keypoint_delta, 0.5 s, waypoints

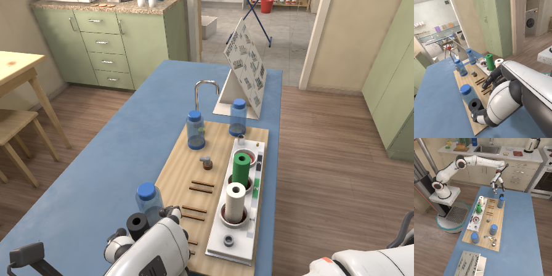R -137 455 256, -38 64 67, 87 -1 50, 44, tips 22 21 176, 21 112 178, 9 62 105, -14 57 94, -30 56 84. Base. Camera 606, -1 66 75, 100 2 0

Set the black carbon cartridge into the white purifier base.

R491514502492495500500497504t500500500i500501500m500500500l500500500 B500500500
